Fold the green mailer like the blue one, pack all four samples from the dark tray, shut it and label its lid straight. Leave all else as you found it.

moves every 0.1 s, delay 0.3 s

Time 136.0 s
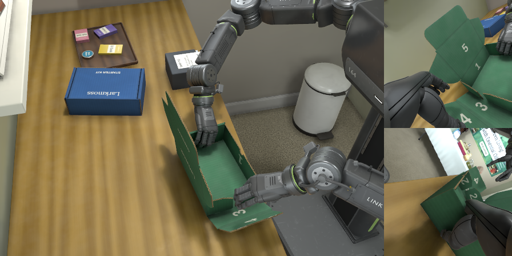C549 R507736448474596487541499409004t513534602i518550604m504550603r489549601l477550592e544676535 L535700374490599511599510496069t513501604i517421607m503419605r489419602l477419589e627665332

L507516473509482506500t500484501i500499500m500504500
Ri499486494r501497499 L504526477510482507500t501473499i500507501m500507500
L503532482509484507500t501471497i500512502m500508500
L501524489506490504500t500513499i500500499m500497500
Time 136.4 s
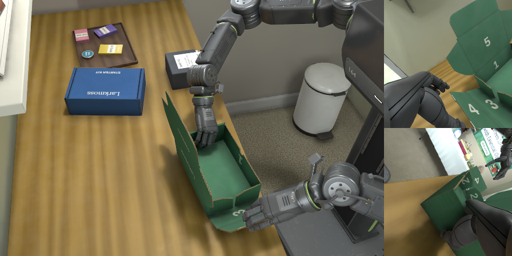C549 R507736448474596488542499409004t513534602i518550604m504550603r489549601l477550592e544676535 L538702364482596519597514521068t513500605i517419607m503420605r489419602l477419589e637665330

L501512495503495502500
hold
L500500501
Li500499499
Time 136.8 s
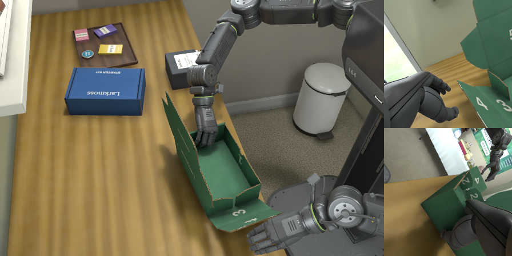C549 R508736448474596488542499409003t513533602i517549604m504550603r490549600l477550592e544676535 L538711358472593525590517539046t513483605i517425607m503424605r489419602l477419589e643668330

hold
hold
L500500501
hold
hold
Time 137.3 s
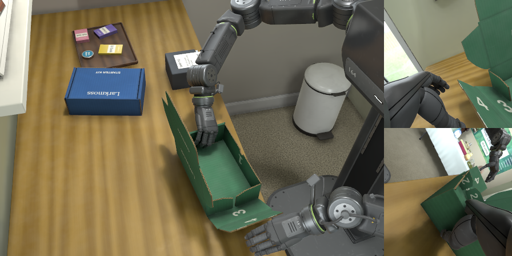C549 R508736448474596488542499409003t513533602i517550604m504550603r490549600l477550592e544676535 L538712358471592525590517540068t513501605i517420605m503420605r489419602l477419589e643668330

L499503502
L496520508501500501500
L493539515502500503500
L491546520503499504500
L490540524504499505500
L489525527504499504500e484521507
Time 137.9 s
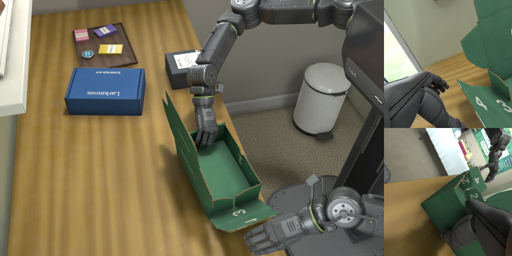C549 R508736448474596488542499409003t513533602i517550604m504550603r490549600l477550592e544676535 L538714359471592525590518540069t513501605i517420605m503420605r489419602l477419589e642669330

L489511529502500504500
L488500530500501503500
L489494530497502502500
L490486528493504502500
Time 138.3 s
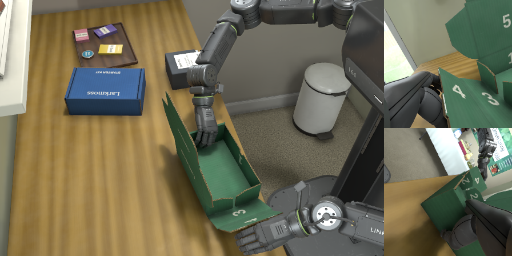C549 R508736448474596488542500409003t513533602i517549604m504550603r490549600l477550592e544676535 L534728367466589529589520542069t513501605i517420605m503420605r489419602l477419589e637679333

L490480526489507501500
L490479527487511501500
L489481529486515500500i501501500r500501500
L491487526487517500500i501500500
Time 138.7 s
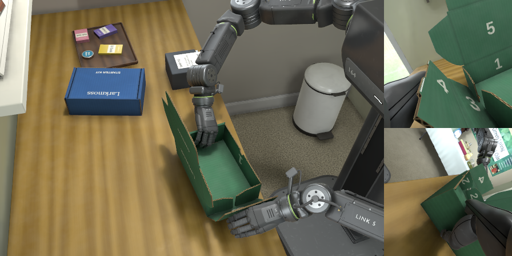C549 R508736448474596488542500409003t513533602i517550604m504550603r490549600l477550592e544676535 L531728377464589528589523540069t513501605i517420605m503420605r489419602l477419589e630683335

L493492522488518499500i501500500e481488502
L495496517490519498500t500495501i501503501m500502500r500501500l500501500
L497499517491520498500t500490501i503507501m500503500r500502500l500501501
Rt504527485i500485494m500495498r500499500 L499502517492522497500t501481500i506513502m501506500
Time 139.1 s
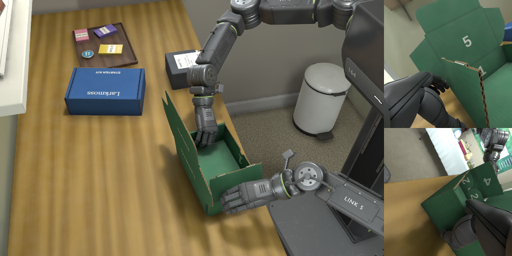C549 R507736448474596488542499409003t513534602i517550604m504550603r490549600l477550592e544676535 L527720388467593518593530519068t513501605i517421605m503420605r489420602l477419589e622681337

L500504518492523497500t501479499i507515502m502507500r500503500l500503501
L501504511492522496500t502472495i504520500m501509500
L503505508493522496500t502476493i502519498m500512499r500505500l500504502
L504506507494522495500t503485496i501514498m500511499r500510500l500505502
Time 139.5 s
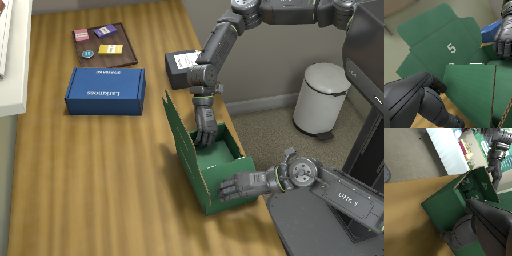C549 R507736448474596488542500409003t513533602i517549604m504549603r490548600l477550592e544676535 L526719392471595513595530494058t513492606i513421605m502422605r489421602l477420590e618677337

L504507508494521495500t504491497m500510499r500513500l500511502
L504508507495521495500t505498500i500501500m501506500l500508501
L504509507496521494500t505504501i500495501m501503501r500504500
L505510506497521494500t506511502i500490501m500498501r500499500l500498499
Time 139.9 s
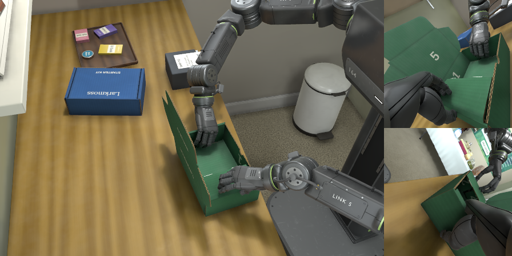C549 R508736448474596488541500409003t513533602i517549604m504549603r490548601l477550592e544676535 L527720395478597510591524465030t508478603i517440605m503431605r489427602l477424591e615671337

L505510505497519494500t506510502r500498500e488493505
L504509503498513495500t506508500m500498500r500498500e491496504
Lt504505500r501499500
Lt501501500m501501501
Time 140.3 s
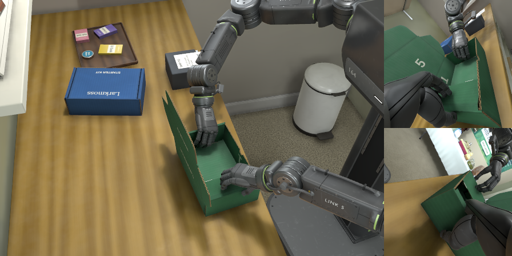C549 R507736448474596488541500409003t513533602i517549604m504549603r490548601l477550592e544676535 L528722397486599508579516441036t508484604i517437605m503433605r489433602l477432592e612665338

Lt499499500
Lm501502501
Lm501503501
L501505499500501498500t500497500i500501500m500503501r500503500l500501500
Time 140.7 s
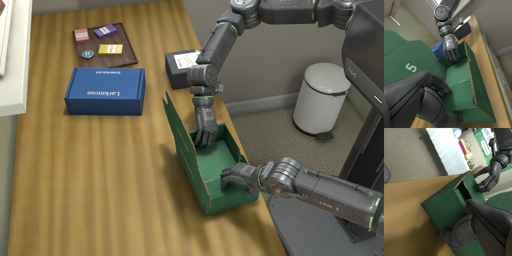C549 R507736448474596488541500409003t513533602i517549604m504549603r490548601l477550592e544676535 L529723398489599508572513432048t514492604i517432605m503430604r490430602l477430592e610664339

L501507498498505499500t500496500i500502500m500501500
L501509498497510501500t500489499i500506500m500503500r500501500l500504500
L501511498495513501500t500493499i500504500m500502500
L501512498495514501500r500501500
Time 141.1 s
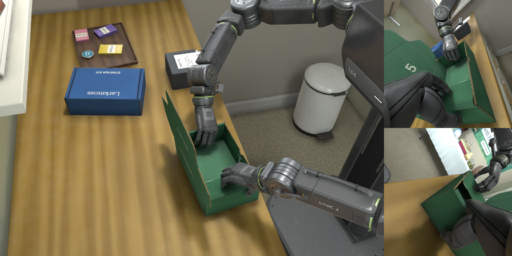C549 R507736448474596488541500409003t513533602i517549604m504549603r490548601l477550592e544676535 L529723398490599508571513431046t513489604i517433605m503430605r490431602l477431592e609664339

L499509498495514502500t501494500i500504500m500504500l500504500
L500508498495514502500
L500506498497510501500m500503500r500501500l500504500
Lt500495499i500505499m500503500l500503500
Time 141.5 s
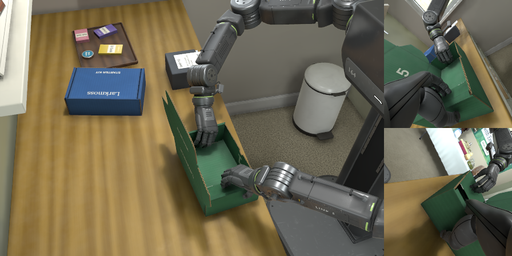C549 R507736448474596488541500409003t513533602i517549604m504549603r490548601l477550592e544676535 L529726398488599504559511420038t513484604i517436605m503431605r490432602l477434592e608666340

Lt500495499i500506499m500503500l500503500
hold
Lt500494499m500502500r500501500
L501502500t500492499m500502500l500501500
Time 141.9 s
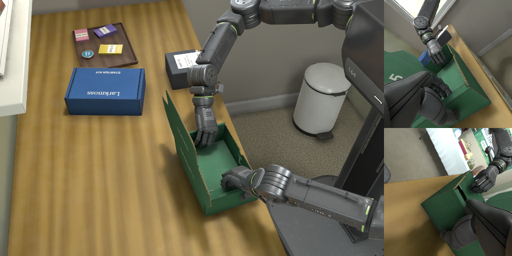C549 R507736448474596488541500409003t513533602i517549604m504549603r490548601l477550592e544676535 L529727397486599502549509413032t513482604i517438605m503435605r490433602l477439592e607668341

L501503500499500501500t500491498i500506499
L500506499497505503500t500489498i500507499m500503499r500501500l500501500
L499510498495510505500t501488498r500502500
L498513496495513507500t501488498i500508499m500503500l500501500
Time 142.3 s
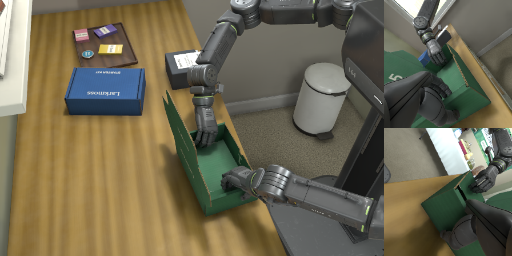C549 R507736448474596488541500409003t513533602i517549604m504549603r490548601l477550592e544676535 L529727397486599502549509413031t513481604i517439605m503437605r490433602l477440592e607668341

L498515495495514508500t501487497m500503500l500502500
L498518492498513509500t500486496i500507499m500503500r500502500
Rt505527485i500485493r500498499 L498519491500512510500t500486496i500508498m500504499l500503500
L499516492502507507500t500486496i500509498r500502500
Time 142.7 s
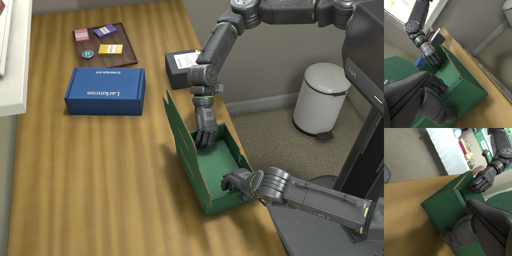C549 R507736448474596488541500409003t513533602i517549604m504549603r490548601l477550592e544676535 L528730396479598499537507407023t513478604i517443605m503440605r490435602l477441592e607670341

L500512495501503504500i500512497m500503499r500502500
L500510496t500488496i500515496m500503499r500503500
L500511497t500487496i500516496m500504499
L500511497t501486495i500517495r500503499
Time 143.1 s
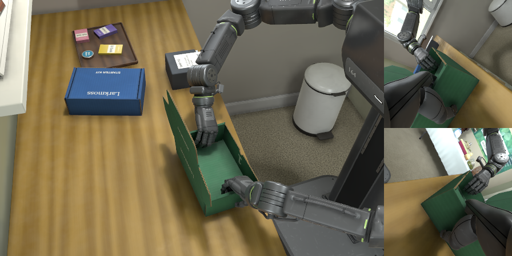C549 R507736448474596488541500409003t513533602i517549604m504549603r490548600l477550592e544676535 L527734394469595503524510403018t513472603i517441605m503442604r490437602l476444592e609675341

L500512497t502483494i500515496r500503499
Lt502482493
hold
Lt502480492i500517495m501505499r500502500
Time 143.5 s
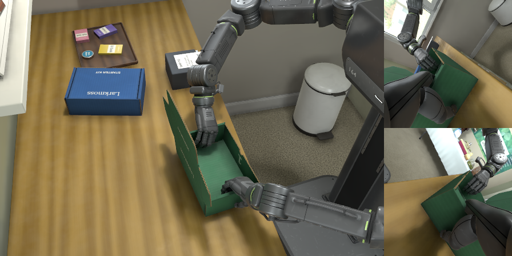C549 R508736448474596488541500409003t513533602i517549604m504549603r490548600l477550592e544676535 L527734394468595503523511403018t513472603i517441605m503442604r490440602l476444592e609676341

hold
Lt503479491i500519495m501507499
hold
Lt503477489i500520494m500507498r500502500
hold
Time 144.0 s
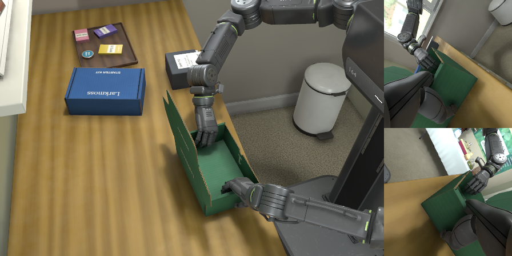C549 R508736448474596488541500409003t513533602i517549604m504549603r490548600l477550592e544676534 L527735394468595503523511403017t513471602i517440605m504441604r490443601l476444592e610676341

Lt502480492i500518495m500506498
Lt502484494i500516496m500505499
Lt501487495i500515496m500504499
Lt501489496i500513497
Lt501490497m500503500
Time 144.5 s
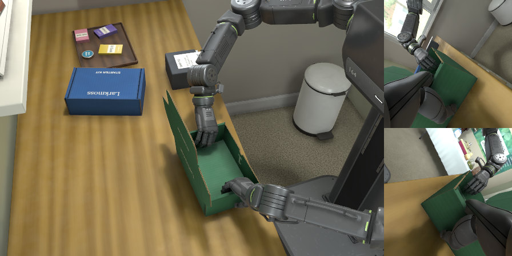C549 R508736448474596488541500409003t513533602i517549604m504549603r490548600l477550592e544676534 L527735394468595503523511403017t513470602i517440605m503442604r490443602l476444592e610676341

Lt501491498i500512498
Lr500501500
Lt501487496i500513497m500504499
Lt503476489i499520494m501507498r500503500
Lt504472486i499523493m501509497
Lt504471485i499524492m501510497r500504499l501502500
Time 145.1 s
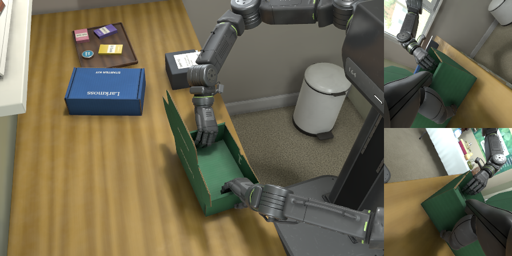C549 R507736448474596488541500409003t513533602i517549604m504549603r490548600l477550592e544676535 L527735394468595503523511403019t513472603i518440606m503441605r490443602l476444592e609677342

Lr500504499
Lr500504499
Lt504472485i501520493
hold
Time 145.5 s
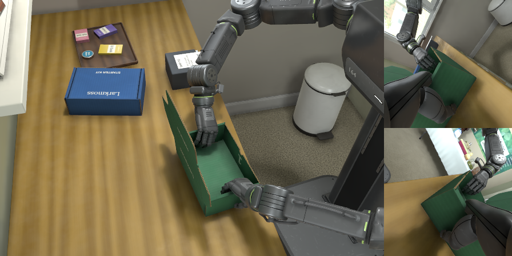C549 R507736448474596488541500409003t513533602i517549604m504549603r490548600l477550592e544676535 L527735394468595503523511403015t513470602i516443605m504444604r490445602l477445592e609677341

hold
Lt503477490i501516495m500505499r500502500
Lt502481492i501514496m500503499r500501500
Lt502484494i501512497
Lt502486495i501511497m500502499
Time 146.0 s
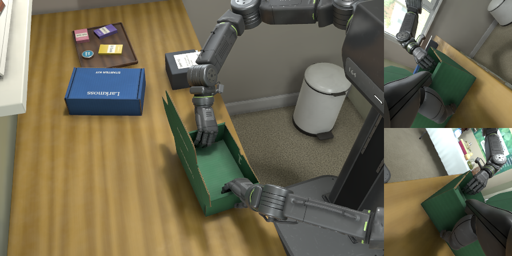C549 R507736448474596488541500409003t513533602i517549604m504549603r490548600l477550592e544676535 L527735394469595502523510403013t513470602i517444605m504444604r489446602l477446592e609676341

Lt501488496i500510498m500501500
Lt501489496i500509498
hold
Lt501486495i500511497m500502499
Lt503475488i499517494m500506498r500502500
Lt504471485i499520493m500507498r500503499
Lt504470484i499521493m500508498l500501500
Lr501504499
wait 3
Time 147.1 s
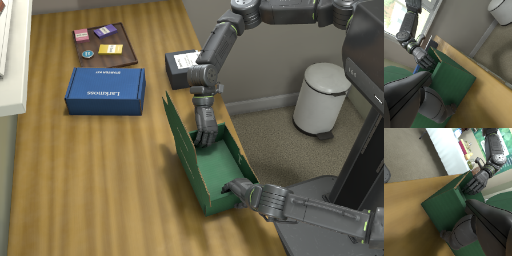C549 R507736448474596488541500409003t513533602i517549604m504549603r490548600l477550592e544676535 L527735394468595502524510403013t513470602i517444605m503445604r489446602l477446592e609676341

hold
Lt503476489i501516495m500504499r500502500
Lt502480492i501513496m500503499r500501500
Lt502483493i500512496m500502499
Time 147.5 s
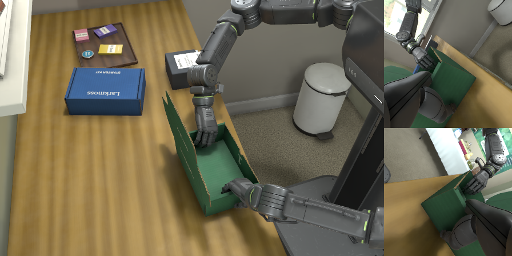C549 R507736448474596488541500409003t513533602i517549604m504549603r490548600l477550592e544676535 L527735394469595502524510403011t513470602i517445605m503446604r490447602l477447592e609676342

Lt501485494i499510497m500501499
Lt501487495i499509497
Lt501488496m500501500
Lt501489496i500508498r500501500
Lt502484494i500510497
Lt503474487i500516495m500505498r500503499
Lt504470483i499519493m501507497r500504499
Lt504469483i499520493m501508497l500501500
hold
Lm500507498
Lm500506498
hold
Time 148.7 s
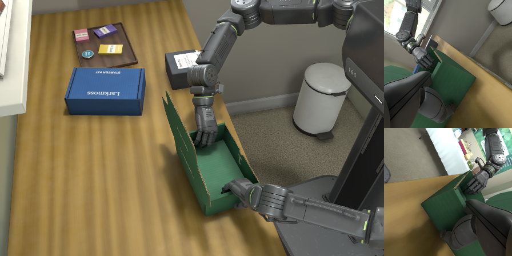C549 R507736448474596488541500409003t513533602i517549604m504549603r490548600l477550592e544676535 L527735394469595502524510403011t513470602i517445605m503446604r490447602l477448592e609676342

Rt506527485r500497499
hold
Lt504473486i500517494m500505498
Lt503477489i500514495m500503499
Lt502481491i501512496m500502499r500502499
Lt502483493i501511497m500501500
Lt502485495i500510498r500501500
Lt501486495i500509498m500501500
Lt501487496i499508498
Lm500501500
Lt502483494i499510497
Lt503473486i499516494m500505498r500503499
Lt504469482i499519492m501506497r500504499
Lt505468481i500520492m501508497l500502500
hold
Lr501504499
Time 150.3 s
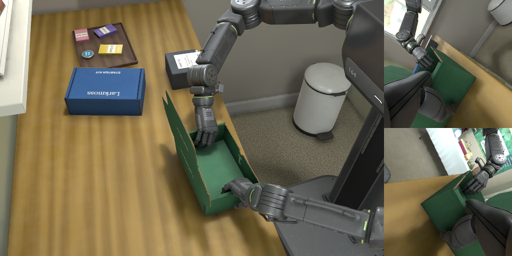C549 R507736448474596488541500409003t514533602i517549604m504549603r490548600l477550592e544676535 L527735394469595502524510403012t513470603i517446606m503446605r490448602l477448592e609676341

Lt504469482m500506498
Li497518493
hold
hold
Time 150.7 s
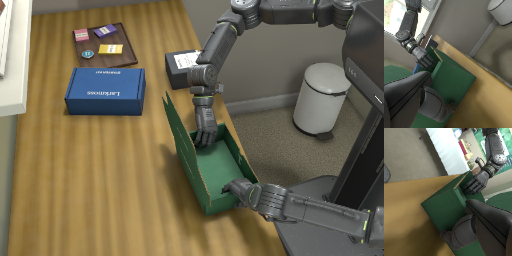C549 R507736448474596488541500409003t514533602i517549604m504549603r490548600l477550592e544676535 L527735394469595501524509403009t514469603i520447605m504448604r489449602l477450592e609676342

hold
R500503500493499497500t504520491i499488495m500497499 L500507499503501501500t502475488i497512496m500502500
R500500500487498494500t503514495i499491497m500499500r501498500 L499508499505501501500t501481492i497509497m500499500r500501500
R500500500488499495500t503510497i499494498m500501500r501499500 L497513499t501485494i498507498e499510504
Rt503509497i500498499 L496518499t500489496m500500499e496512506
